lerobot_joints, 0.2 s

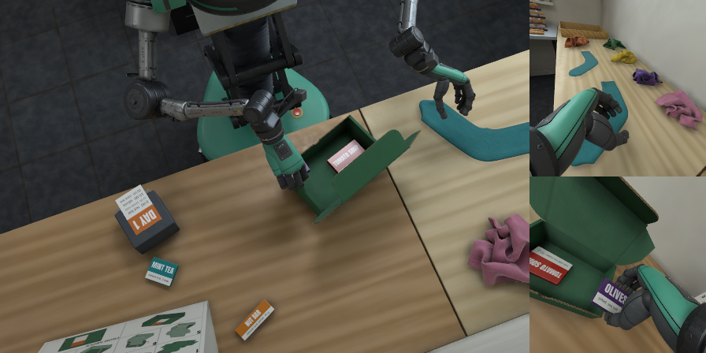R joints 55 27 -47 107 32 -87 38, 541 -52 925, 0 0 -100, 97 24 0, 50, tips 15 12 124, 21 77 125, 4 76 125, -13 76 122, -28 73 109. L joints 18 51 -11 121 5 -87 123, 548 381 950, 70 -10 -71, -13 -99 1, 36, tips 15 -21 124, 21 -72 125, 4 -72 125, -12 -73 121, -27 -75 109. Torso joints 243. Base. Camera 992 -212 2180, -34 7 -94, 33 94 -5
{"right_j1.pos": 54.6, "right_j2.pos": 26.9, "right_j3.pos": -47.3, "right_j4.pos": 106.5, "right_j5.pos": 32.1, "right_j6.pos": -87.1, "right_j7.pos": 38.2, "right_grip.pos": 52, "right_thumb_x.pos": 15.5, "right_thumb_y.pos": 11.7, "right_thumb_z.pos": 124.2, "right_index_x.pos": 21.1, "right_index_y.pos": 76.7, "right_index_z.pos": 125.2, "right_middle_x.pos": 3.6, "right_middle_y.pos": 76.4, "right_middle_z.pos": 125.2, "right_ring_x.pos": -12.7, "right_ring_y.pos": 76.4, "right_ring_z.pos": 121.7, "right_little_x.pos": -27.6, "right_little_y.pos": 73.2, "right_little_z.pos": 109.0, "left_j1.pos": 17.7, "left_j2.pos": 51.0, "left_j3.pos": -11.2, "left_j4.pos": 120.8, "left_j5.pos": 5.4, "left_j6.pos": -87.1, "left_j7.pos": 122.6, "left_grip.pos": 38, "left_thumb_x.pos": 15.4, "left_thumb_y.pos": -21.0, "left_thumb_z.pos": 124.0, "left_index_x.pos": 21.1, "left_index_y.pos": -72.5, "left_index_z.pos": 125.4, "left_middle_x.pos": 3.8, "left_middle_y.pos": -72.4, "left_middle_z.pos": 125.0, "left_ring_x.pos": -12.1, "left_ring_y.pos": -72.8, "left_ring_z.pos": 121.2, "left_little_x.pos": -27.4, "left_little_y.pos": -74.7, "left_little_z.pos": 109.5, "t1.pos": 242.8, "forward.pos": 0.0, "left.pos": 0.0, "turn_left.pos": 0.0}

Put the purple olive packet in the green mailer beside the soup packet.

{"right_j1.pos": 57.0, "right_j2.pos": 19.7, "right_j3.pos": -51.0, "right_j4.pos": 98.5, "right_j5.pos": 30.3, "right_j6.pos": -83.2, "right_j7.pos": 35.9, "right_grip.pos": 37, "right_thumb_x.pos": 15.4, "right_thumb_y.pos": 23.1, "right_thumb_z.pos": 123.2, "right_index_x.pos": 21.0, "right_index_y.pos": 69.7, "right_index_z.pos": 124.3, "right_middle_x.pos": 3.7, "right_middle_y.pos": 71.4, "right_middle_z.pos": 124.3, "right_ring_x.pos": -12.5, "right_ring_y.pos": 76.1, "right_ring_z.pos": 121.5, "right_little_x.pos": -27.5, "right_little_y.pos": 73.0, "right_little_z.pos": 109.0, "left_j1.pos": 17.6, "left_j2.pos": 51.0, "left_j3.pos": -11.1, "left_j4.pos": 120.8, "left_j5.pos": 5.5, "left_j6.pos": -87.0, "left_j7.pos": 122.6, "left_grip.pos": 38, "left_thumb_x.pos": 15.5, "left_thumb_y.pos": -21.0, "left_thumb_z.pos": 124.5, "left_index_x.pos": 21.1, "left_index_y.pos": -72.9, "left_index_z.pos": 125.4, "left_middle_x.pos": 3.8, "left_middle_y.pos": -72.5, "left_middle_z.pos": 125.0, "left_ring_x.pos": -12.1, "left_ring_y.pos": -73.7, "left_ring_z.pos": 121.2, "left_little_x.pos": -27.7, "left_little_y.pos": -74.8, "left_little_z.pos": 109.5, "t1.pos": 243.0, "forward.pos": -0.1, "left.pos": 0.1, "turn_left.pos": 0.0}
